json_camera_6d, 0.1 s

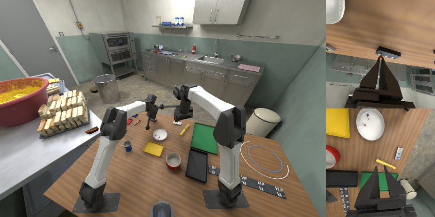R 80 75 708, 1 67 74, -6 -74 67, 18. L -73 84 900, 24 27 93, -92 -24 31, 6. Camera 1508, 0 -79 -62
{"right": {"position": [0.080, 0.075, 0.708], "rotation": [-0.998, 0.054, -0.036, -0.064, -0.742, 0.667], "gripper": 0.018}, "left": {"position": [-0.073, 0.084, 0.900], "rotation": [-0.305, 0.932, -0.194, -0.921, -0.237, 0.308], "gripper": 0.006}}

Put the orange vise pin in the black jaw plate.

{"right": {"position": [0.080, 0.075, 0.708], "rotation": [-0.998, 0.054, -0.036, -0.064, -0.742, 0.667], "gripper": 0.017}, "left": {"position": [-0.072, 0.087, 0.904], "rotation": [-0.306, 0.931, -0.198, -0.921, -0.238, 0.307], "gripper": 0.000}}
